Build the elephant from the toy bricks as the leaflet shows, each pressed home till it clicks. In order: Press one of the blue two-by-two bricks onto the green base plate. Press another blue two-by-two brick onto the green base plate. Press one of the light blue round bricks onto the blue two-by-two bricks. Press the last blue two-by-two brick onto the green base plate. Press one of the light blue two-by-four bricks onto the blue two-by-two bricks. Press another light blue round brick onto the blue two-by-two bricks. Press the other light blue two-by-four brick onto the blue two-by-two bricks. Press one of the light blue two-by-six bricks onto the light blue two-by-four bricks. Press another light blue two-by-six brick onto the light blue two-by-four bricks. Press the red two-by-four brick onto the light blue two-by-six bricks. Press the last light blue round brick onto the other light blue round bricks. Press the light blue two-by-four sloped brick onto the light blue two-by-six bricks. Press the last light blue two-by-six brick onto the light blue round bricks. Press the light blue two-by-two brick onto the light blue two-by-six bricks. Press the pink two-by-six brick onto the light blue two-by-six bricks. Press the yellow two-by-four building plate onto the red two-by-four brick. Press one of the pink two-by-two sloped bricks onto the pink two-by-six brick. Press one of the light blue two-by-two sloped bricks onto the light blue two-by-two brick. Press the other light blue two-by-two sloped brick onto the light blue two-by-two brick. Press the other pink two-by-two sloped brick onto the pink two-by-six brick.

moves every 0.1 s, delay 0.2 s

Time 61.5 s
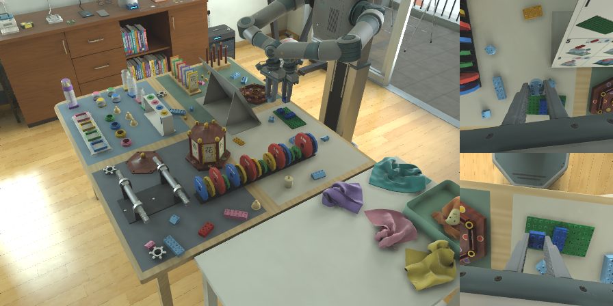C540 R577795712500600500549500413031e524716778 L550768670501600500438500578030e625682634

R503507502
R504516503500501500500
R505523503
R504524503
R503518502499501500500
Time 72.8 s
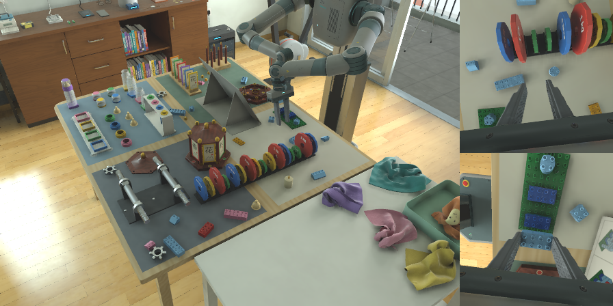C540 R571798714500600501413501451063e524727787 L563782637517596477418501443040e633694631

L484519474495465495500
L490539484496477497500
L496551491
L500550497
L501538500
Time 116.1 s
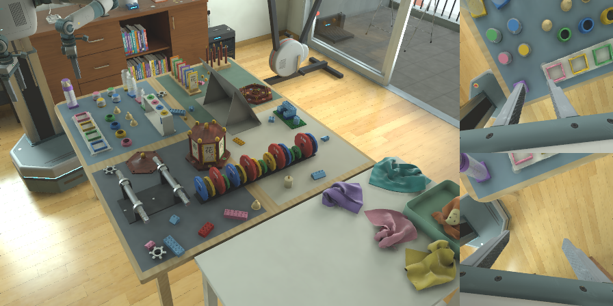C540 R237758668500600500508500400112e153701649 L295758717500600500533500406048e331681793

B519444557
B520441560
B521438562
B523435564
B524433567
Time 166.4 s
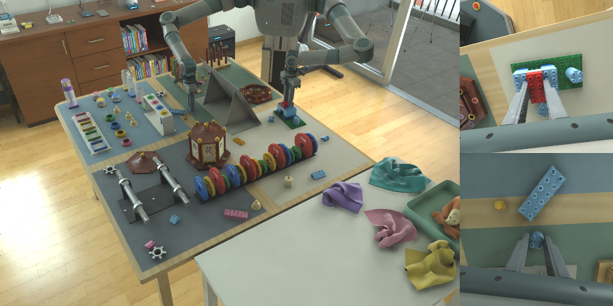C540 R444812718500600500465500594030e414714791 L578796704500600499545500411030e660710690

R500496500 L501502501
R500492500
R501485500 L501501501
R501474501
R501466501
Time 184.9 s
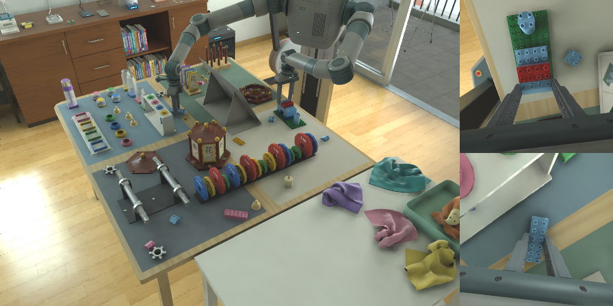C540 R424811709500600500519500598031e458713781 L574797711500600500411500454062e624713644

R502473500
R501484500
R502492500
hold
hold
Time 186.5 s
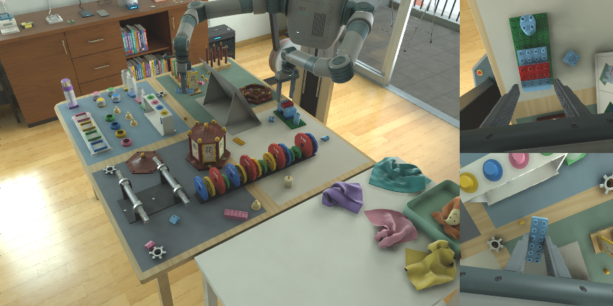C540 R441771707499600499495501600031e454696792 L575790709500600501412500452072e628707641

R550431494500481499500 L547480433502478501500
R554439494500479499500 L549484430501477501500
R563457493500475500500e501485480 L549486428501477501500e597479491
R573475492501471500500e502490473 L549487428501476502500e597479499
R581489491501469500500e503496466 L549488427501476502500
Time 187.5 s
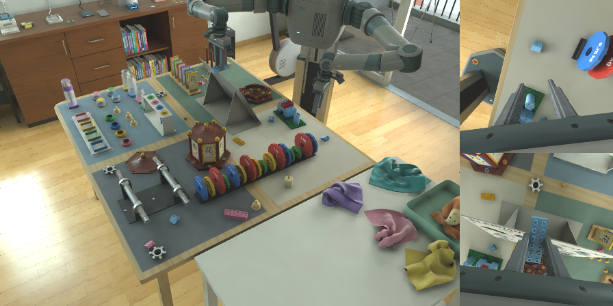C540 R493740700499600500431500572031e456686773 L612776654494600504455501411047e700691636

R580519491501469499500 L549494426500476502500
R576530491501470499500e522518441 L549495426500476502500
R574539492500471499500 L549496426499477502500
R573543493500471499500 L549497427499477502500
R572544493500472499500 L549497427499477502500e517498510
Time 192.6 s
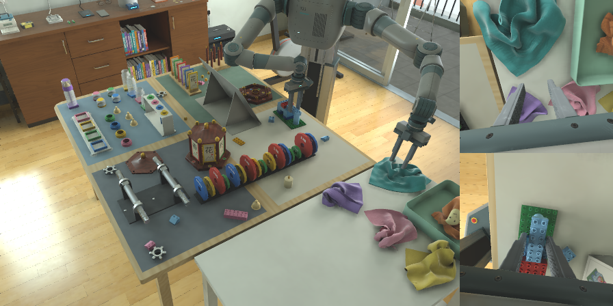C540 R585796689500600500411499454041e504724712 L675776556485598490557501418047e714693642

R508467552501492500500
R509476564500490501507e504495495
R509489561500491500500e505502497
R506496547501493500500
R504500528501496500500
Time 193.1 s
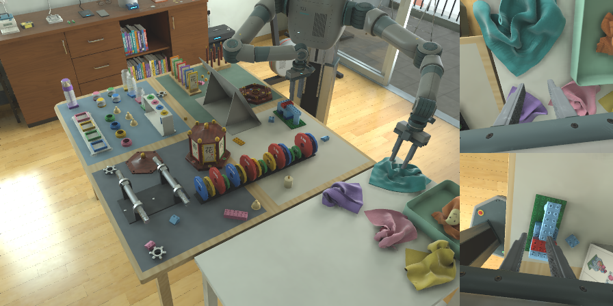C540 R587783702500600500415500448045e503719710 L675776556485598490557501418047e714693642

hold
hold
hold
hold
hold
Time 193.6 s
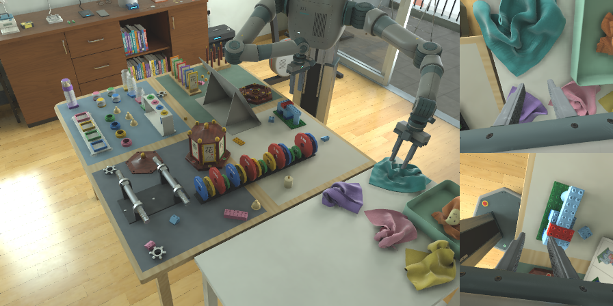C540 R589783714500600500418500442048e505720709 L675776556485598490557501418047e713693642

hold
B501501497
B504505490
B508511479
B512517467
B517522455
B521527446
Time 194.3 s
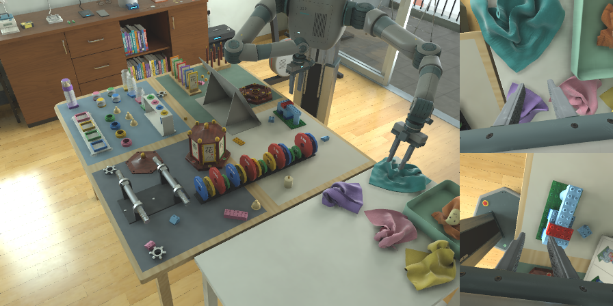C540 R588783713500600500417500445048e504720710 L669776552485598490555500416047e710693637

B524531438
B527533431
B529535425
B531537422
B531539420
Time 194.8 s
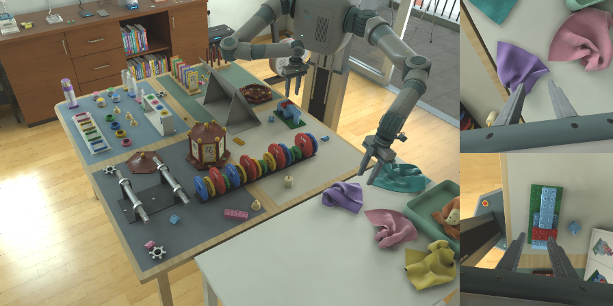C540 R582783704500600500407500463048e499720719 L628777530483598494537501407047e685693605

B531539420
B531537421
B530535425
B527533430
B524530437
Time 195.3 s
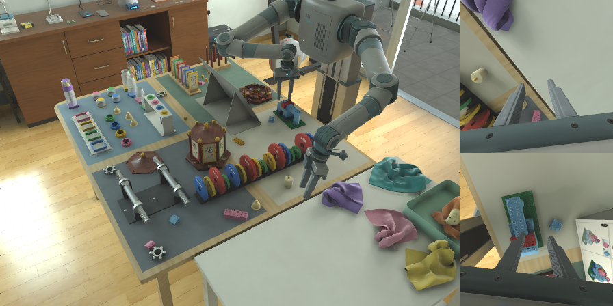C540 R570783694500600500400500491048e494720733 L564777514482598499508501400047e640693569

B521527445
R502499502 B517522455
B512517465
B508511477
B504506488
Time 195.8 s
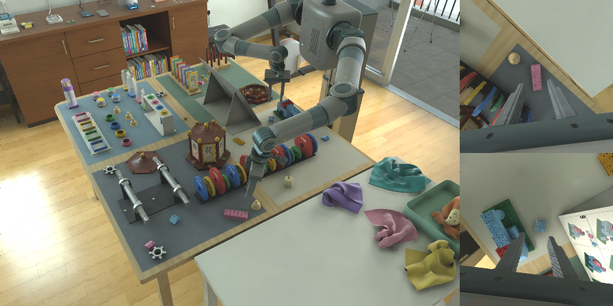C540 R558783690500600500401500513048e493720744 L513777515483598503486501401047e600693552

hold
hold
hold
hold
hold
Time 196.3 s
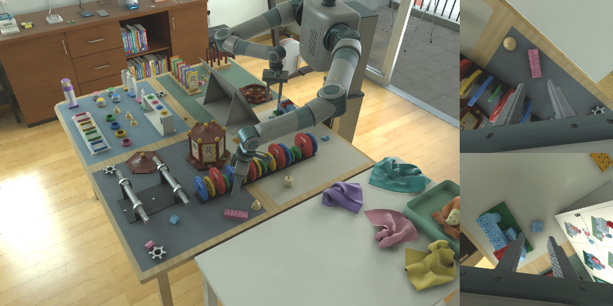C540 R557783690500600500402500518048e494720746 L504776517483598504482500402047e592693550

hold
hold
hold
R500521502 L503498502
R499543503 L504502503499500500500
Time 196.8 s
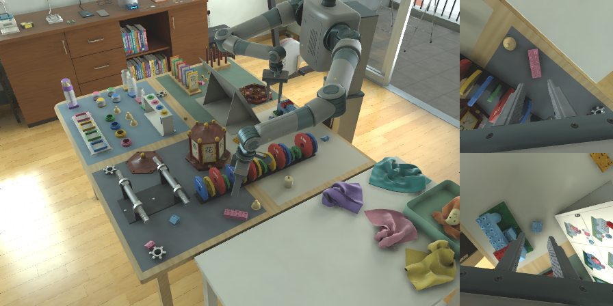C540 R556783690500600500402500518048e494720746 L503776517483598504482501402047e592693550

R499559503 L504520503
R500561503 L502540503
R501554502e512529513 L502555502
R501546501e510523510 L501559501
R500534501e507516507 L501556501
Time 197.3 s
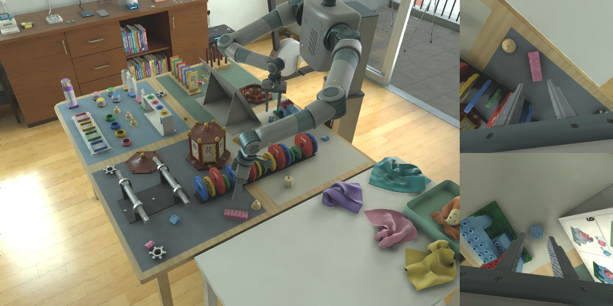C540 R556801690500600501402500518048e497730750 L504784518483598503482500402047e592696550

R500523501e505511505 L501551502
L501543501
R501504501499500500460 L501535502
R501500501499501500460 L501525501
R501499501499501500464 L501516502
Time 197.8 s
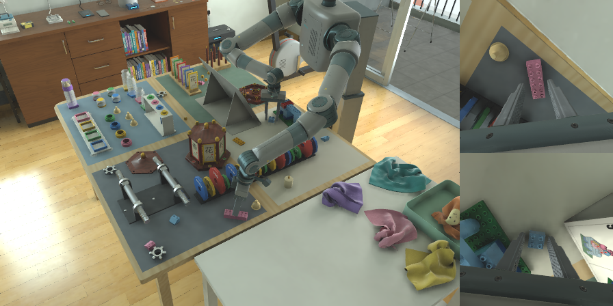C540 R556813690500600500402500518048e500737753 L504806518483598503482500402047e586708555

L501507501
L501501502500500500460
R501498501 L501498501500500500460
R501496501 L501498501500500500460
R500488501
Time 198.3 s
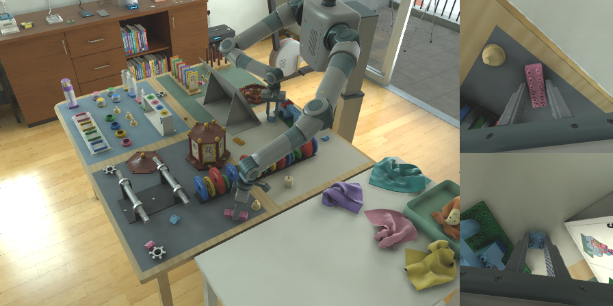C540 R556813690500600500402500519031e500737754 L504812518483598503482500402030e584713557

R498479503 L501498502
R490466513 L501497502
R480456525 L501495502
R467452538 L501490502
R457453548e479448562 L501484502
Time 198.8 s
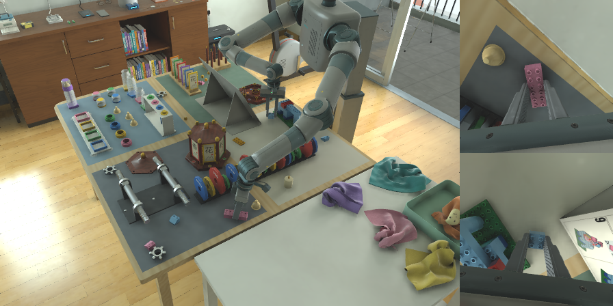C540 R554805692500600499402500519031e499734754 L504812518483598503482500402030e584713557

R452456555501500500500 L501474502
R449458557 L501466502e506480493
R449460559 L502466501
R448463560 L502473501
R447466561 L502484501
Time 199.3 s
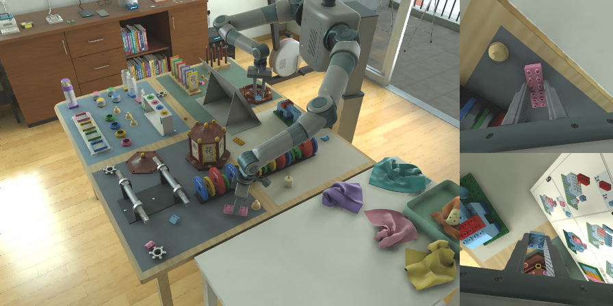C540 R534785714500600500402500518031e491711787 L504802518483598503482500402030e587706554

R445469561e528458585
R444472562e535463582
R444476562e539469575
R446480561e540476565
R450484557e537483553
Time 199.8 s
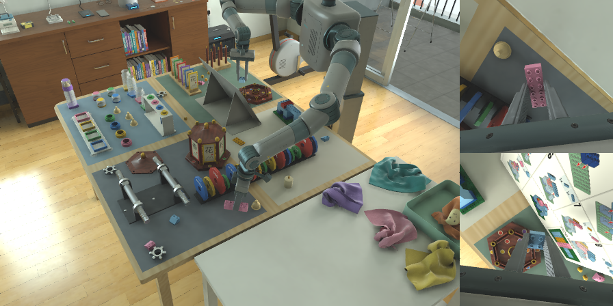C540 R514774736501600500402501518031e500696816 L504799518483598503482500402030e588704553

R459490547500500501500e529490536
R471495534e520493524
R484498520e510496511
R493499509e503498503
Re500501500
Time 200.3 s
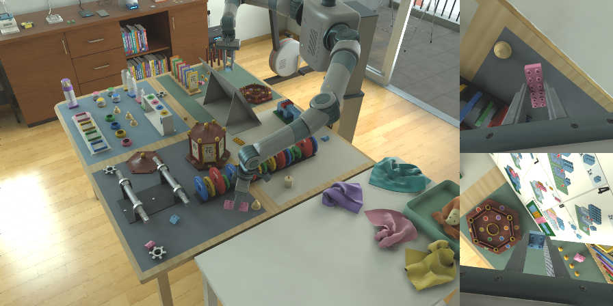C540 R496769756500600499402500519031e514689838 L504799518483598503482500402030e588704553

hold
hold
hold
hold
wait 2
L501498500
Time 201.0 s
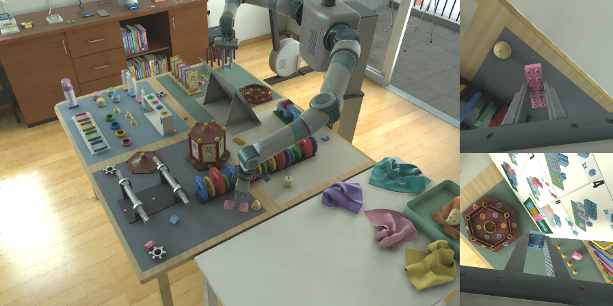C540 R495769757500600500402500518031e515689839 L504799518483598503482500402030e588704553

hold
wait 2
L502491506500502500500
L504480512499504500500
L506462522499509500500
L509447531500513500500
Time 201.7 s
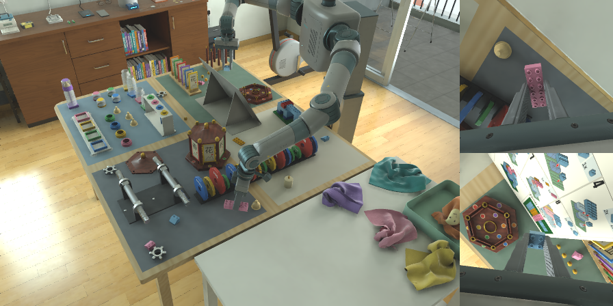C540 R495769757500600500402500518031e515689839 L505798518483598503481500402030e588704553

L511439544501518500500e527469487
L514440555501522500500e528469489
L516451568501527499500
L518464577501530499500
L520478584501533499500
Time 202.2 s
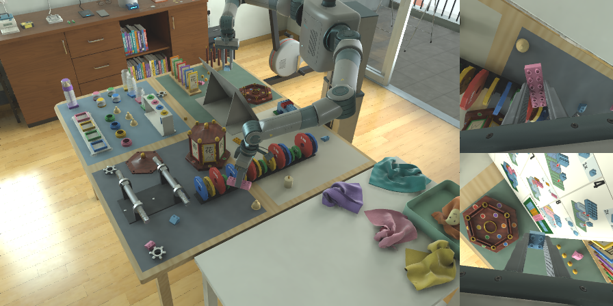C540 R495769757500600500402500518031e515689839 L509775536484598507457499410030e602691547

L522487586501535500500
L522491588501536500500e503496499
L522492588501536500500
L522492589501536499500
L522493589501536499500
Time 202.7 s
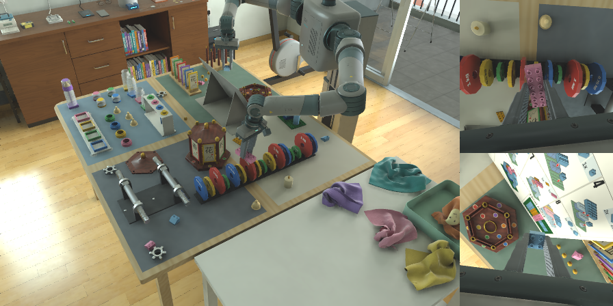C540 R495769757500600500402500518031e515689839 L516769567488599512423499436030e607689546

L522493589501536499500
L522493589501536499500e466500509
L523493588501536499500e459497512
L523493588501536500500
L522493588501536500500
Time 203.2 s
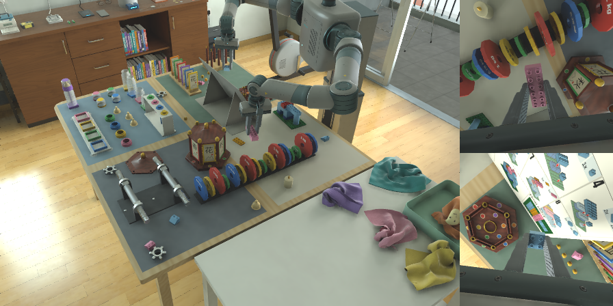C540 R495769757500600500402500518031e515689839 L524767602496599516402499481030e601689547

L523493587501536500500
L522493587501536499500
L523493586501535499500e431500538
L522493586501535499500e426498548
L522493585500535500500
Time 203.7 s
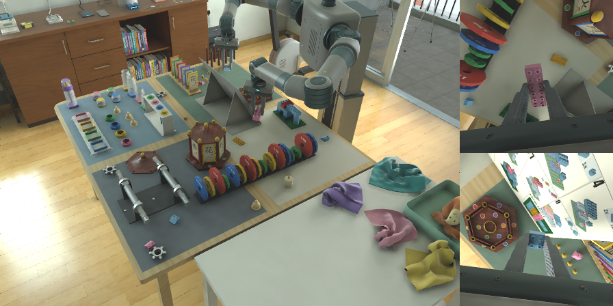C540 R495769757500600500402500518031e515689839 L534764641506599516407500536030e574688558

L522494585500535500500
L522497583501535500500
L521506579501533500500
L520515572501530500500
L516518557501524500500
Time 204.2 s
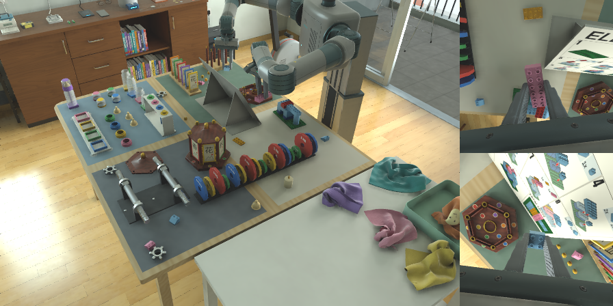C540 R495769757500600500402500518031e515689839 L541762672512599511431500573030e549688578

L512515540501517500500
L507509522
L505504509501504500500
hold
hold
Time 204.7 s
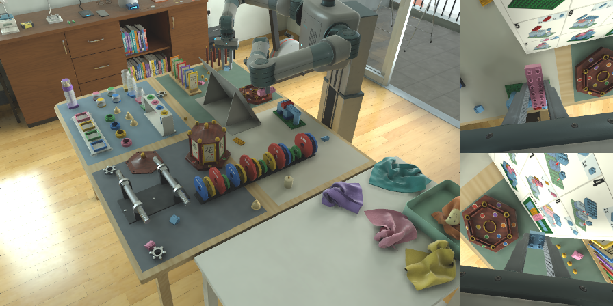C540 R495769757500600500402500518031e515689839 L546768692516598508454500589030e533693602

hold
hold
hold
hold
L501500498
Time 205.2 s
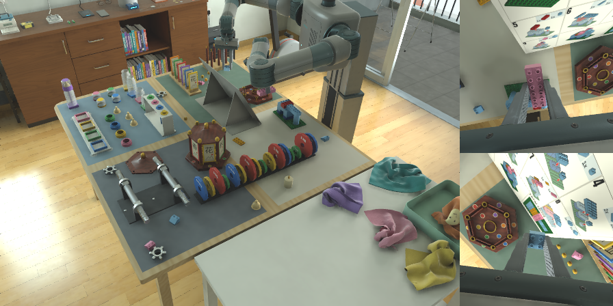C540 R495769757500600500402500518031e515689839 L546768692516598508455500589030e533694602

hold
hold
hold
B499500500
B491501500
B477504500
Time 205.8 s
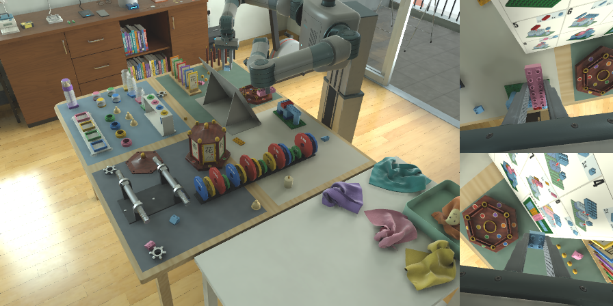C540 R495769757500600500402500518031e515689839 L546768692516598508455500589030e533694602

B461507500
B450509500
B444509500
B446509500
L498501499 B454508499
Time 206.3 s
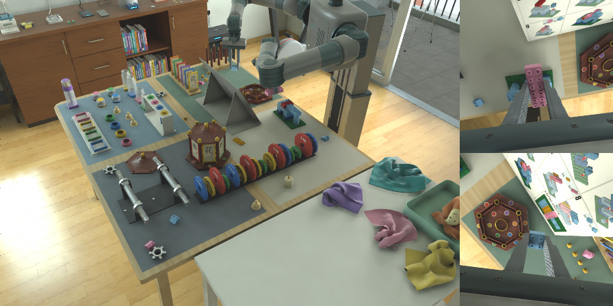C540 R509769759500600500402500519031e530689841 L560768694516598508455500589030e547694604

L496502499500500500500 B468506499
B484503500
hold
hold
hold
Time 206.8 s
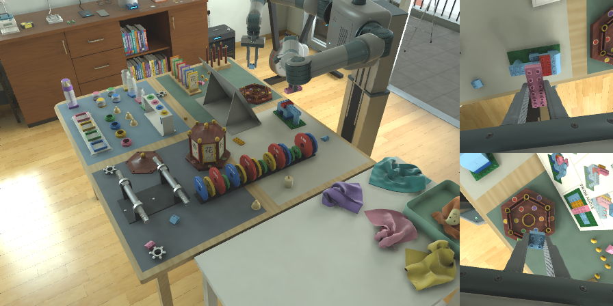C540 R531769762499600500402499519031e551689843 L582768696515599508455500589030e568694606

hold
hold
hold
L501499499
hold
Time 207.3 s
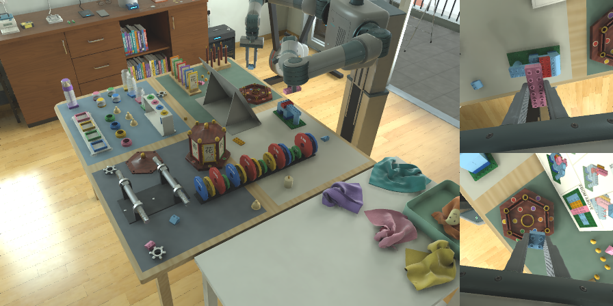C540 R530769762500600500402500519031e550689844 L581769696515599508455500589030e567694607

hold
hold
hold
L502508499
L501519499
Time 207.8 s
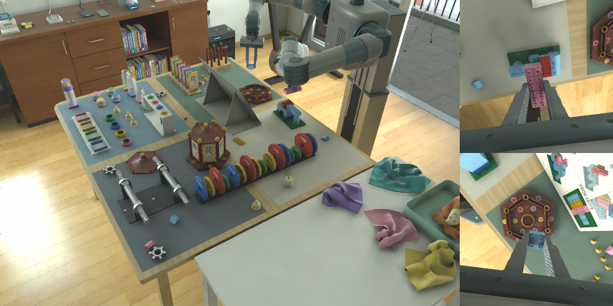C540 R530769762500600500402500519031e550689843 L581768696515598508455500589030e568694607

L501536499
L501547499
L502546499
L502536499
L502521500
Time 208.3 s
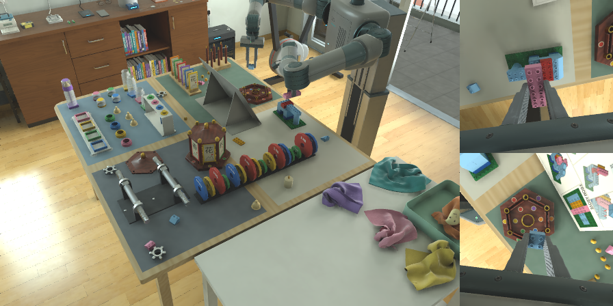C540 R530769762500600500402500519031e550689843 L581778696516598508455500589030e569701607

hold
hold
hold
hold
L501502499500499500500
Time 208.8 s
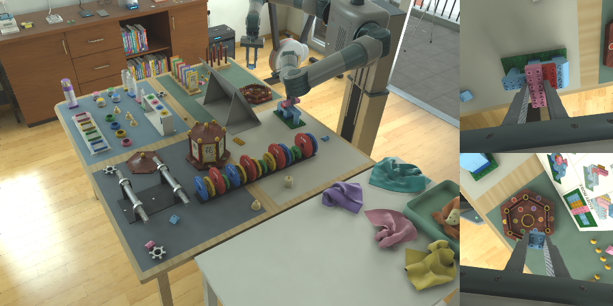C540 R530769762500600500402500519031e550689843 L581788696515599508455500589030e570708607

L500505499
L500506499
L500507499
L501507499
L501509499
L501509499
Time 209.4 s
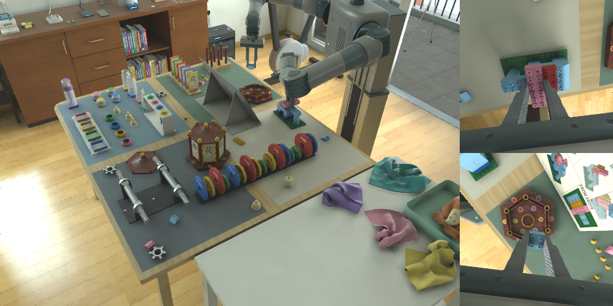C540 R530769762500600500402500519031e550689843 L581790696515598508454500589030e570709607

L501510499
L501505499
L501500499
L501499499
hold
